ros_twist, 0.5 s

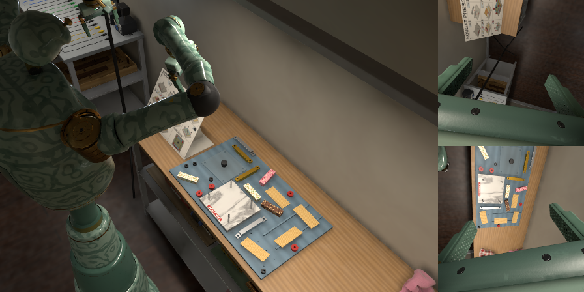R 442 -153 1558, 34 -3 -94, 91 24 32, 110. L 392 299 1577, 21 16 -96, -96 20 -17, 110. Base. Camera -278 -1003 2354, 50 49 -71, 71 -70 2

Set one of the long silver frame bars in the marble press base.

right_twist: {linear: {x: -0.068, y: -0.091, z: 0.023}, angular: {x: -0.19, y: 0.16, z: -0.09}}
right_gripper: {position: 0.110}
left_twist: {linear: {x: 0.000, y: 0.000, z: 0.000}, angular: {x: 0.00, y: 0.00, z: 0.00}}
left_gripper: {position: 0.110}
cmd_vel: {linear: {x: 0.000, y: 0.000}, angular: {z: 0.000}}
